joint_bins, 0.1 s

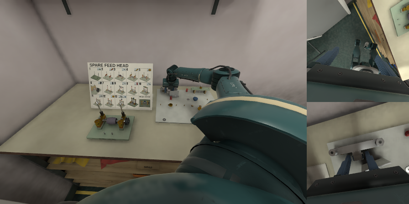R joints 76 69 -89 64 -103 62 45, 515 -606 872, 24 -23 -94, -71 -70 -1, 43. L joints 136 50 -98 122 129 -98 73, 305 177 1165, 0 0 -100, 0 -100 0, 110. Torso joints 393. Base. Head -42 40. Camera 92 -57 1330, 57 -51 -64, -67 -74 0

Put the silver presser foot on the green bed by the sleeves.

128 128 128 128 128 128 128 7 128 128 128 128 128 128 128 255 128 128 128 128 128 128
